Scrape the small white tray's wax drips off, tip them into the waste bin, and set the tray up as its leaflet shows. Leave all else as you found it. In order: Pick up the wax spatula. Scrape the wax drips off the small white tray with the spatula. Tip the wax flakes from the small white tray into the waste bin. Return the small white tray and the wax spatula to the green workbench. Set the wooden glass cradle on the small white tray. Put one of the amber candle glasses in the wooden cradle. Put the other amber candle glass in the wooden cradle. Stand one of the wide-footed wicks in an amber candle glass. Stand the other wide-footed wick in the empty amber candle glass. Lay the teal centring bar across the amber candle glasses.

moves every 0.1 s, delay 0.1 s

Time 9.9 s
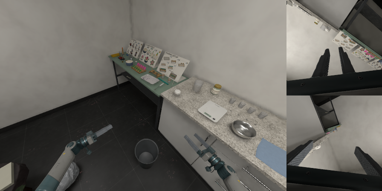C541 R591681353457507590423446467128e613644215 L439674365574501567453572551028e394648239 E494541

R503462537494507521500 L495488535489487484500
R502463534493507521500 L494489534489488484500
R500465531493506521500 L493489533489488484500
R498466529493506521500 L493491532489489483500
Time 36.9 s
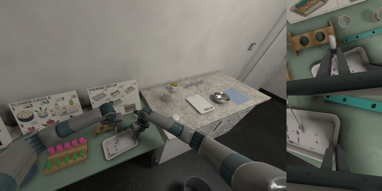C541 R485692344470594484582534545009e577632310 L449672357494597525597500523015e382610294 E494541

L497494488e493496496
L495496481
L496501482
L498505489
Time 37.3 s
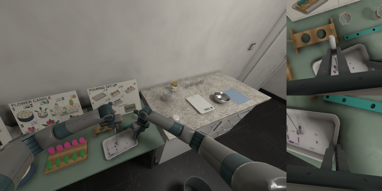C541 R485692344470594484582534545009e577632309 L448671353494596526597500523015e379610291 E494541

L500505492
L503502491
L504501487
L504500486
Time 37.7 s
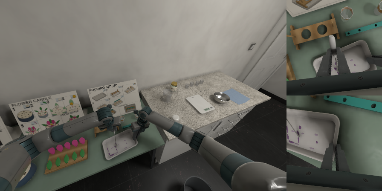C541 R485692344470594483582534545009e577632310 L448672350494596526597500523015e379611290 E494541

L502496490
L502493496501501500500
L503493508501507500500
L505496518501514500500
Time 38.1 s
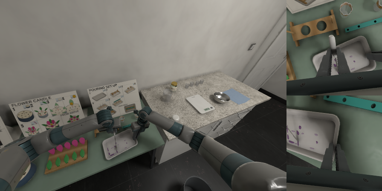C541 R485692344470594484582534545009e577632310 L449672347494596526597500523015e378611289 E494541

L507498524500519501500
L507499524501520500500
L506501517501514500500
L503504507
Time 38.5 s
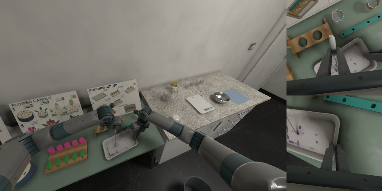C541 R485692344470594484582534545009e577632309 L451671355500596527600500501015e379608293 E494541

L501504498
L500502492
L500500490
L500500489
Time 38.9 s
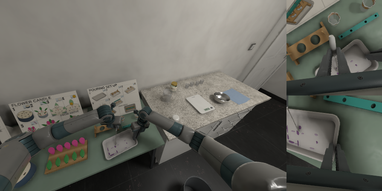C541 R485692344470594484582534545009e577632309 L451672356501596528600500497015e378608292 E494541

L500497492e497497500
L500494495501500500500
L501493498
hold
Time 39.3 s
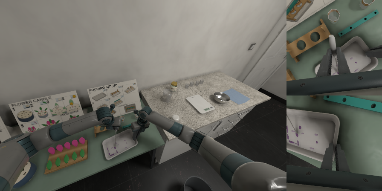C541 R485692344470594484582534545009e577632310 L451671353501596528600500497015e377607291 E494541

hold
hold
hold
hold
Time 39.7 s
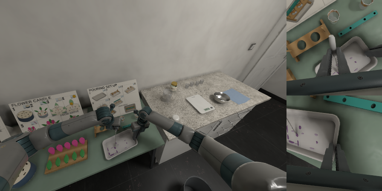C541 R485692344470594484582534545009e577632310 L451671353501596528600500497015e377607291 E494541

L500499509
L500499518
L500499524
L501499524
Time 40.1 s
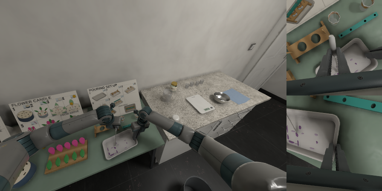C541 R485692344470594484582534545009e577632310 L451671356501596528600500497015e378607293 E494541

L501502516
L501504507
L500504498
L500502492
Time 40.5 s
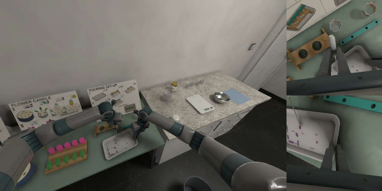C541 R485692344470594484582534545009e577632309 L451672362501596528600500497015e380607295 E494541

L500500489
L500500489
L500496492
L499493494501500500500
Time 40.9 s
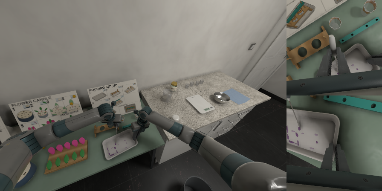C541 R485692344470594484582534545009e577632310 L451672359501596528600500497015e379607293 E494541

L491493489
L484496482
L485501483
L492505490
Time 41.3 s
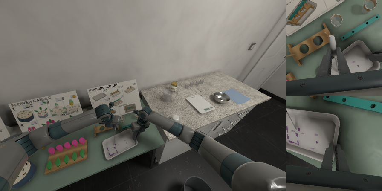C541 R485692344470594484582534545009e577632309 L447671355501596529600500497015e374606289 E494541

L498505494
L501503493
L501500491
L501499490
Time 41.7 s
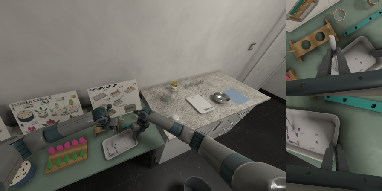C541 R485692344470594484582534545009e577632310 L446672353501596529600500497015e373607287 E494541

L500496492501500500500
L498493496e496495500
L488493502e490490498
L477496507
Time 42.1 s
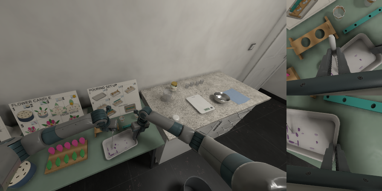C541 R485692344470594484582534545009e577632310 L445671351501595530600500497015e372606287 E494541

L479501506
L488505502
L497504497
L500502493
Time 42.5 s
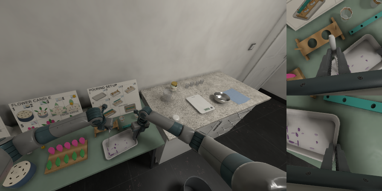C541 R485692344470594484582534545009e577632310 L439672353501595530600500497015e369604284 E494541

L501500491
L501500490
L501500490
L501499491
